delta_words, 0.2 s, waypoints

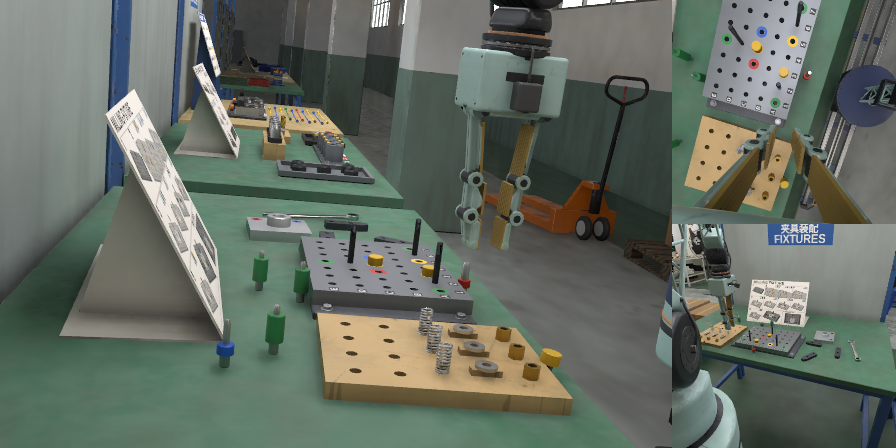R 231 222 1063, -1 100 1, 97 0 24, 31. Camera 351, 2 22 98, 99 -10 0

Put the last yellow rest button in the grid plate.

R right 20 down 1 near 48 tipnear 1 cw 2
